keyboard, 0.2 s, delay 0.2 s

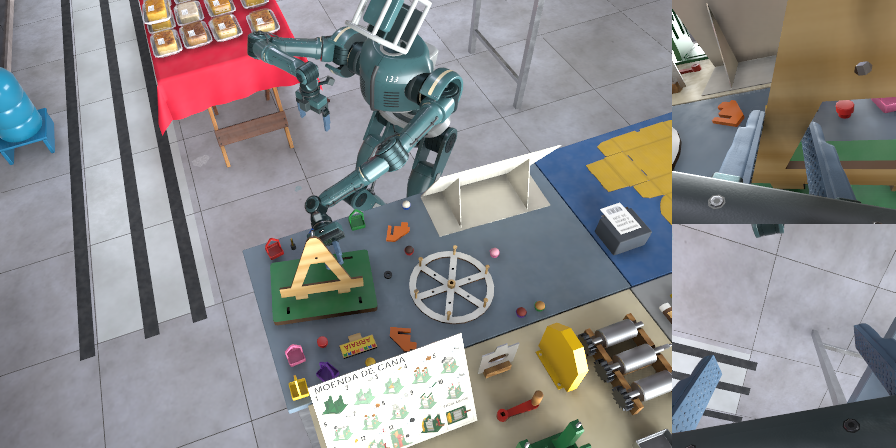R -200 1372 1522, 0 100 0, 74 0 -67, 110. L -139 1481 981, 26 22 -94, -91 38 -17, 33. Base. Camera 1631, -7 79 61, 100 9 0

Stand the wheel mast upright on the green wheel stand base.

L> d1 r1 s4 i2 x33
